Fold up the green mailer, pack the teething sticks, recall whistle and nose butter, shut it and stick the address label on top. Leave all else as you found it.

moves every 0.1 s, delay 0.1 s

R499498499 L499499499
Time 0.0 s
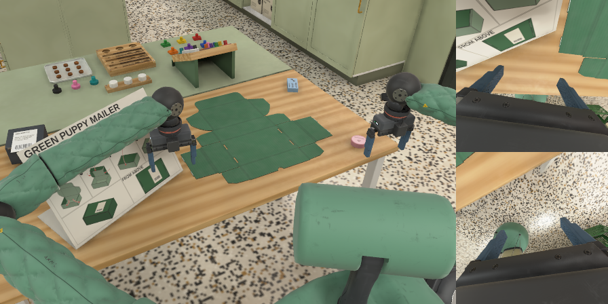C538 R620695501500600500595500531110e723659431 L461700488500600500595500531110e376661395

B501498501
B503491502
R500499499 B506483504
B510474506
B513466508
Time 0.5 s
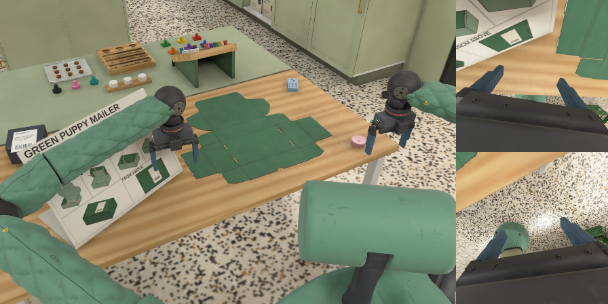C538 R622695505500600500595500532110e726659435 L463700490500600500595500532110e379661397

B516459510
L501498499 B518453512
B520448513
B522444514
B523440515
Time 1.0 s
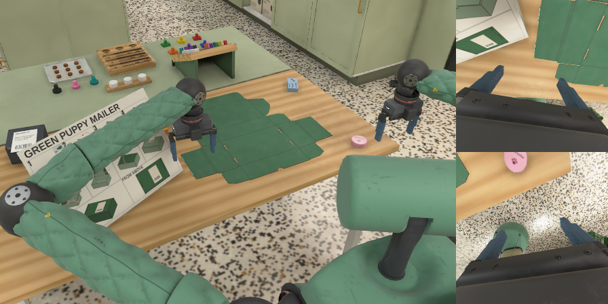C538 R635695524500600500593500536110e740659456 L477700502500600500593500536110e395661405

B523440515
B523439515
B523440515
B522443514
B520448512
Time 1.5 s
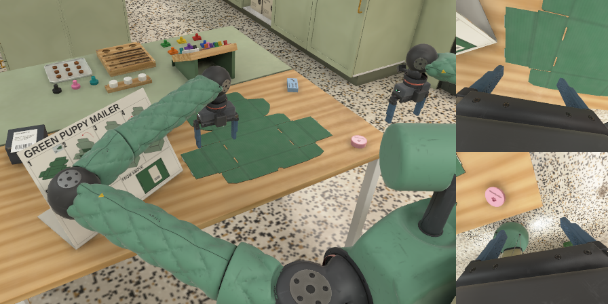C538 R650695550500600500591500541110e759659488 L494700520500600500591500541110e417661418

B518452511
B516459510
B513467508
B510474507
B506484504
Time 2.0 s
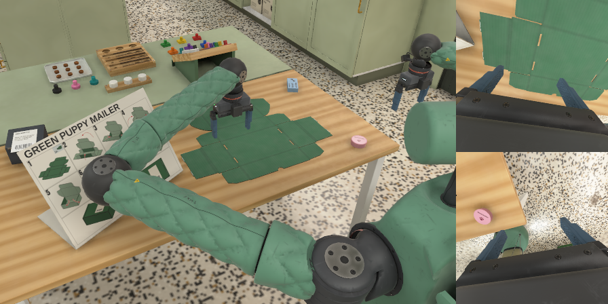C538 R660695569500600500590500544110e771659513 L505700533500600500590500544110e433661428

B503492502
hold
hold
hold
hold
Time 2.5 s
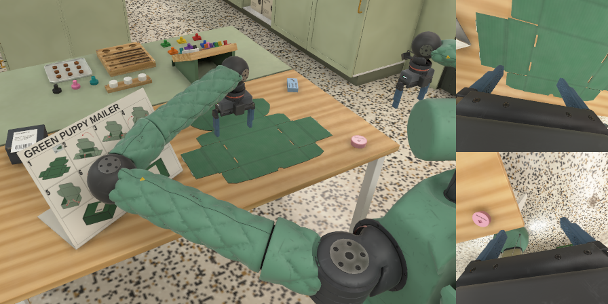C538 R661695571500600500589500545110e774659517 L506700534500600500589500545110e436661430

R479500500499507497473 L514499484500514499473
R457500501498514495460 L528499467500528499460
R445500500498516493460e450460542 L532499460500534498460
R446501500498516493460 L534501462499535498460
R449501501498516493460 L536504468499536498460e502504506
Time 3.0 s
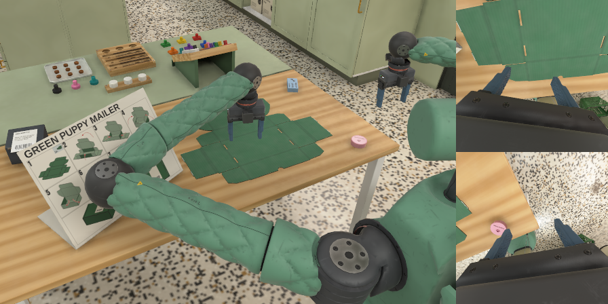C538 R644696572508600496596494527076e761649528 L517700522502600499600498507072e435663428

R449502501498517494460 L540509474499537498460
R448501501498517494460e439474533 L541514484499537498460
R447501501499516494472e437475530 L540519492499536498460
R447500500499516494500e436479527 L539523500499535498473
R446501499498517494500e435483524 L540527505499535498500
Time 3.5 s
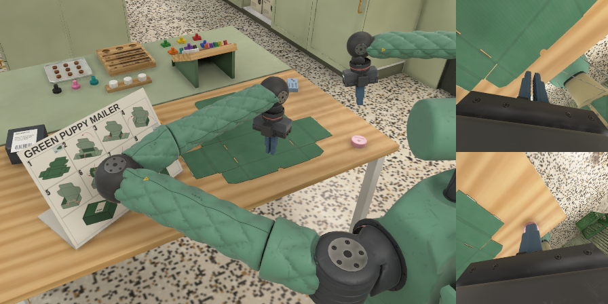C538 R616698573518598489598482497000e732633545 L538708513503600496582495444000e438666435

R448500500498516494500e436487521 L540527509500534498500
R448500500498516494500e435490519 L537526509500532498500
R447501499498517494500e434493517 L524516505500520499500
R448501499498517494500e436497514
R448501498498516494500e435499511 L500498498501501499500
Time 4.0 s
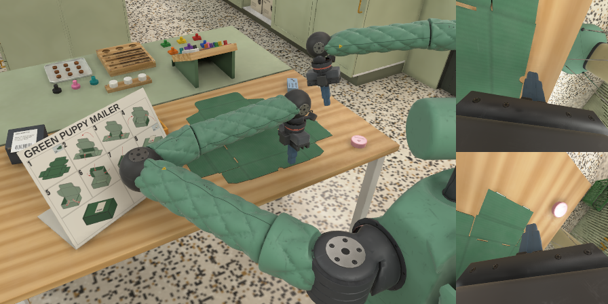C538 R588699574524594478590470469000e699625555 L554720517503600493546493411000e447674453

R446502497498517493500e434501509
R447505495499517493500e435506508 L500499499500500500500
R449509491498517493500e439509506
R452514485498518494500e442512504
R454517479498519494500e447513502
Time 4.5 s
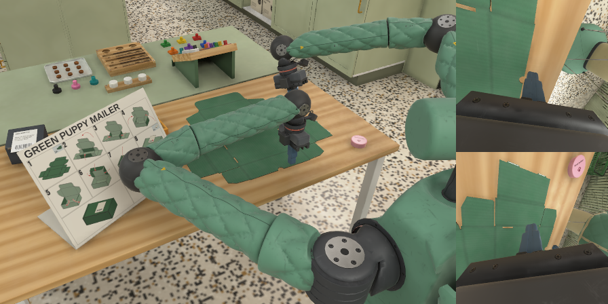C538 R560702571528590466571457445000e668624558 L554720517503600494545493411000e447675454

R459521473498518493500e452516502
R462524470498518493500e455516501
R465526470498517494500
R468523471498516495500
R480514481499510497500 L501498500
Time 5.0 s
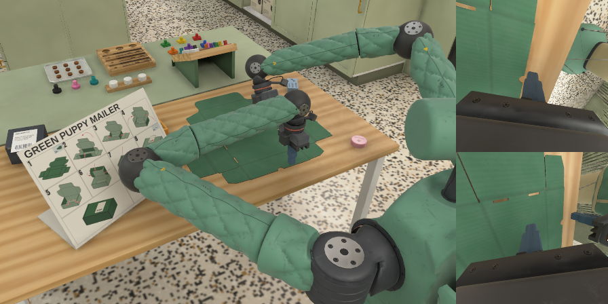C538 R539715557526585454544447427000e645629558 L554720517503600494545493411000e447675454

R493505493500504499500
hold
R502498499
hold
hold
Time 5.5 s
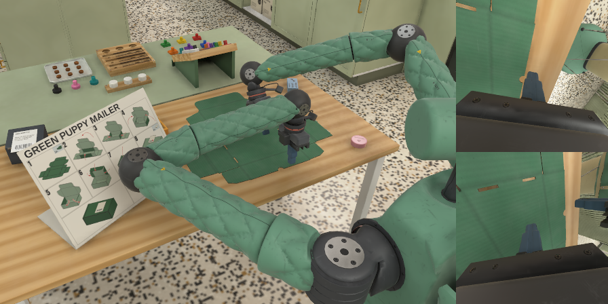C538 R535718554525584452538446425000e641632558 L554720517503600494545493411000e447674454

R502498500
R503497500 L502498500
hold
hold
hold
R501512499 L501509499
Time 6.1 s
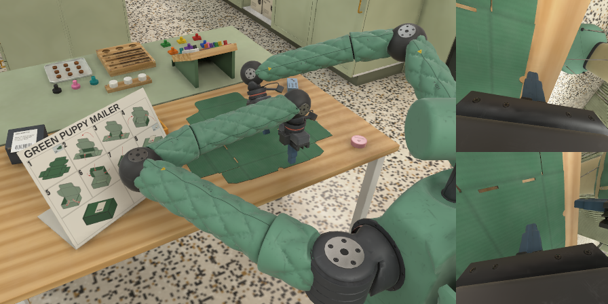C538 R536717554525584452538446425000e641631558 L554720517503600494545493411000e447674454

R501523499e489519504 L501519498
R500522499499500500500e489517503 L501519498
R500511499 L501510499
R502506499 L502505499
R502506499 L502505499
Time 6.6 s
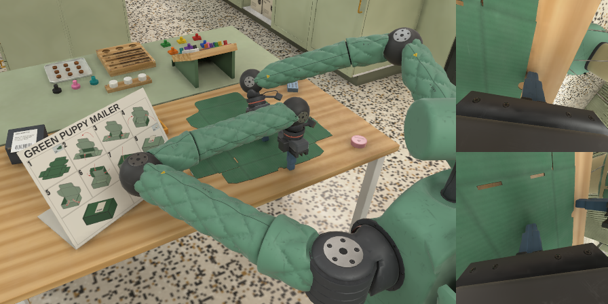C538 R535726554525583451538445426000e640635559 L554727517503600494545493411000e447678453

L501504500
hold
R502505499
hold
L501502500
R502502499 L502498498
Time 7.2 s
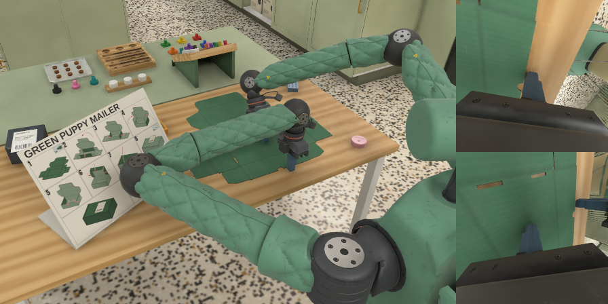C538 R535726554525584451538445426000e639636559 L554727517503600494545493411000e447679453

R504500499 L505494497
R513500499 L513493497
R524500499 L522494499
R531501499 L528497500
R530501499 L528498500
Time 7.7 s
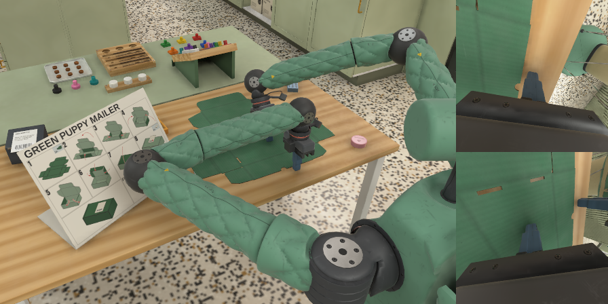C538 R541726554524584451538445426000e644635559 L560726516503600494545493411000e449678457

R518501499 L516499499
R507501498e498503501 L505499499
hold
hold
R501504499 L500503503500499500500
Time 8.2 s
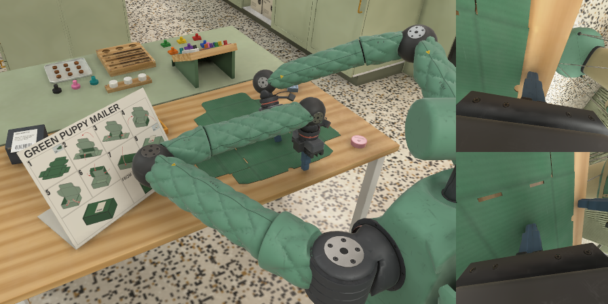C538 R547726554524584451538445426000e650633560 L566726516503600494545493411000e453678462

R501507499500499500500 L499507507500498500500
R501508499 L498505509
L497501508
L498501506
L498499505
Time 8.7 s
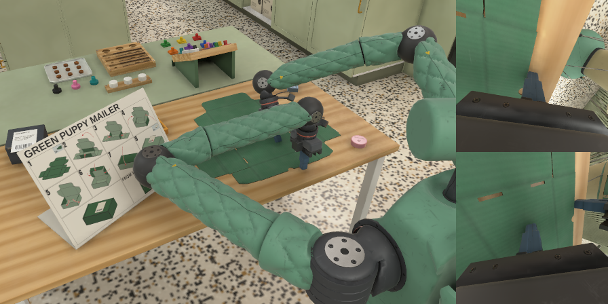C538 R547726554525584451539445426000e650634560 L565727519503600493546493412000e454680463

L498494504
L498487504
L498481505
L497479506e500488500
L496479508504500502500
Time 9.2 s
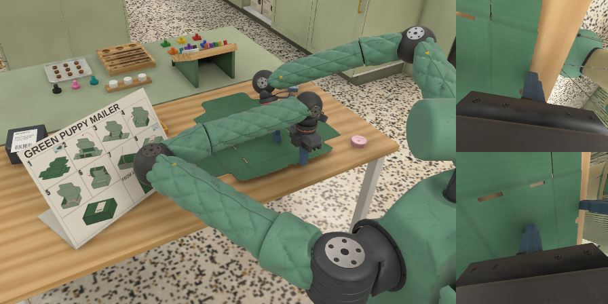C538 R547726554525584451539445426000e650634560 L564723520504600493546492412000e454678463

L495479510506500503500
L493481513506500503500
L493483513
L500492501499499500500
L507504488496499498500
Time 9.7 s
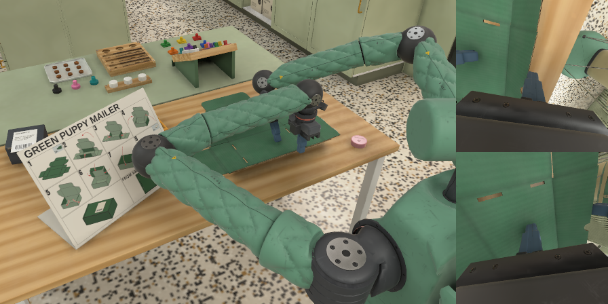C538 R547726554525584451539445426000e650634560 L562714525501600498546498411000e454671463

L509521482497500498500
L508532485
L504525493
L499507502e500505500
L495486509502500501500e499491499
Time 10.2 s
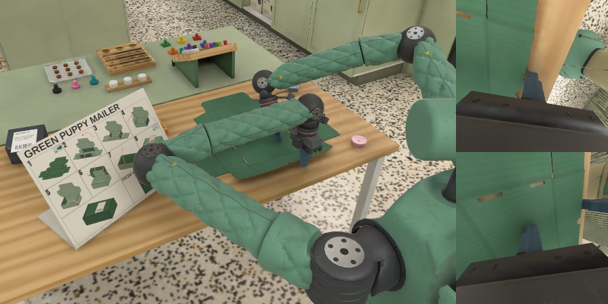C538 R547726554525584451539445426000e650634560 L565725519503600494547493412000e454678463

L494473513504500502500
L492472515504500502500
L492478516503500502500
L492484517
L491487518502500501500
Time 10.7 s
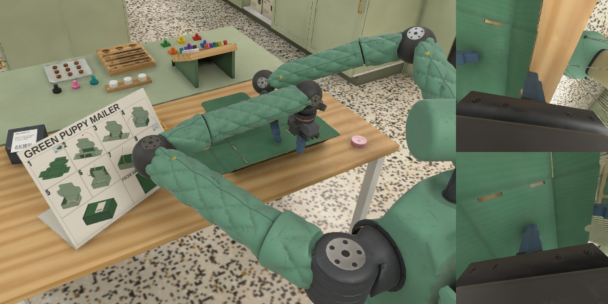C538 R547726554525584451539445426000e650634560 L561714526500600499547499412000e454671463

L491491519503500501500
L490494519505500502500
L490499519507500503500
L490504520508500504500
L490507519508500505500e501499501
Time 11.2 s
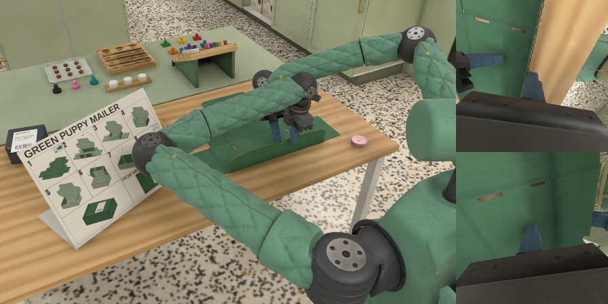C538 R547726554525584451539445426000e650634560 L556711536497600506546507412000e454669463

L491511518509500505500
L492513516509499505500
L493514513508500504500
L496509507505500503500
L499505502
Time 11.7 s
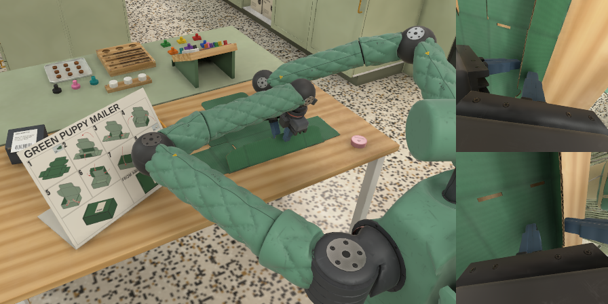C538 R547726554525584451539445426000e650634560 L552717544489597521545523414000e454669463

L500501500
hold
L502500499
L508495497498500499500
L515491493497501498500
L516490487
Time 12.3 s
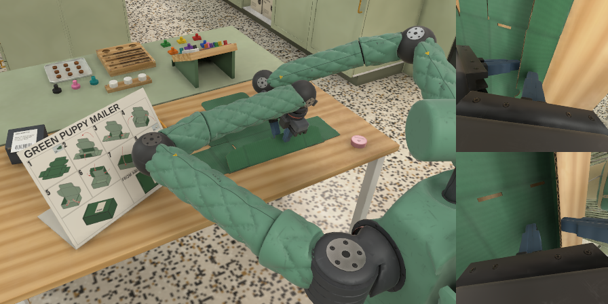C538 R547726554525584451539445426000e650634560 L552717544489597520546523414000e455669463

L514493482
L513496478
R501504498 L510496476
R499492502 L495486475499500498500
R496478508501500500526 L477474476498500496500e477493469
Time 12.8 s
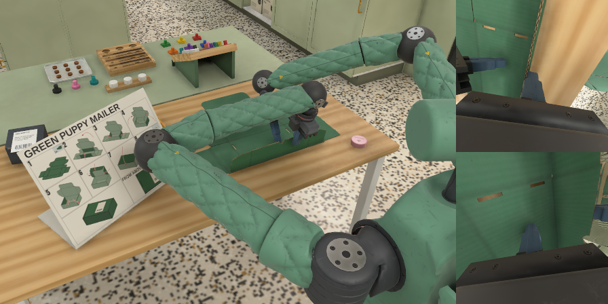C538 R547726554525584451539445426000e650634560 L559714535490598519545521413000e455668464

R490474518503500501500 L464472477498500495500
R485480526505500502540e482498497 L459476477499500496500
R483491532507500503531e478504498 L455486481499500496500
R482497536508499504537e477507498 L453492485498500496525
R482501536507499504500e477511499 L452497487498501496500
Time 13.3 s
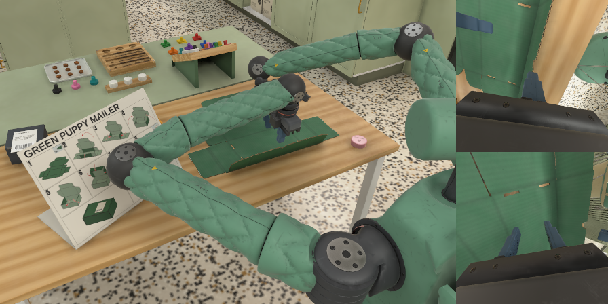C538 R541718565523587456540451423052e646631558 L541702524497599517546516413000e441665443

R482500537508500504531e476512499 L451497487498501496540
R482499536508500504500e478512498 L452497489499500496526
R483499535508500505500e476514499 L453499492499500496532
R482500536508500505500e474515499 L452502497499500497500
R483501536508500504500e473516498 L452505502498500497529
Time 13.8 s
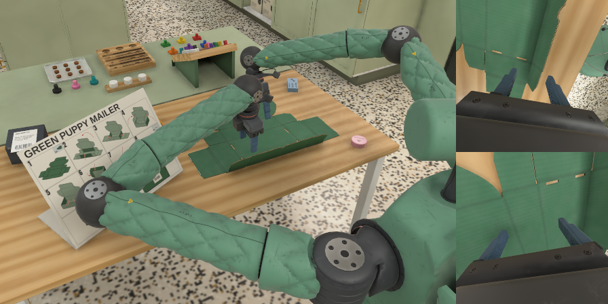C538 R531718585516594469544465417103e637633557 L515702518506599514547510412071e430670417

R482500535508500504500e471517497 L453506505498500496500
R482499537508500504500e471519496 L452509506499500496500
R482499536508500504500e469521496 L457517506499500496500
R483500536508500504500e469522495 L464526506499500496500
R482500536508500505500e467523494 L476537505499500496500
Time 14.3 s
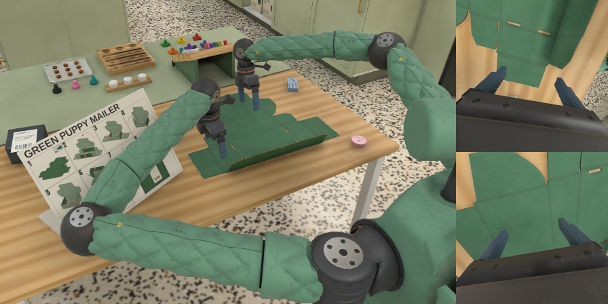C538 R520718604510598481545479413103e626638556 L489707520513598511547504412100e427675403

R482499536508500505500 L487542504499501497500
R483500536508500504500 L495535502
R484503533508500504500 L500523500500500499500
R489510523506500503500 L502513499
R495516512504500502500 L502509499
